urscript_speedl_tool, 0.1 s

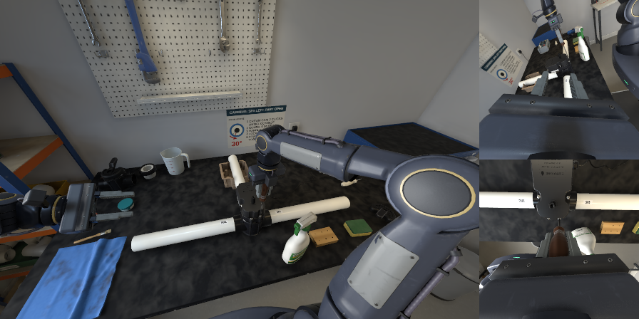R 87 458 407, -1 100 1, 95 1 31, 27. L -301 370 287, 89 30 35, 17 48 -86, 42. Base. Camera 744, 0 60 80, 100 0 0

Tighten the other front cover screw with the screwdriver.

speedl(in_tool([-0.003, -0.002, 0.011, -0.02, -0.01, 2.14]), a=5) # right
rq_move(255) # right
speedl(in_tool([0.003, 0.004, -0.003, 0.00, 0.00, 0.00]), a=5) # left
rq_move(157) # left
set_base([0.000, 0.000, 0.00])
